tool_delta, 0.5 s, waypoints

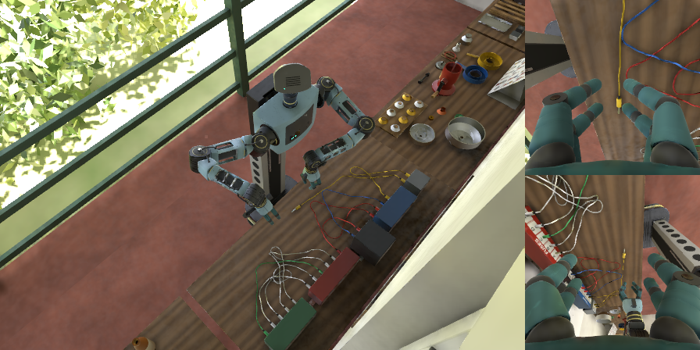R -42 1455 723, 21 97 15, -58 0 82, 89, tips 19 -52 131, 19 52 131, -19 52 131, -19 -52 131. L 174 1650 978, 3 100 2, 58 0 -81, 26, tips 19 21 131, 19 -21 131, -19 -21 131, -19 22 131. Base. Camera 2594, -4 85 53, 100 5 0

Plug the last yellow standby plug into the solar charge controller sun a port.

R509498501500499500501i500500499m500500500r500500500 L493502501500501500501t500501500i500500500m500500500r500501500 B503431502
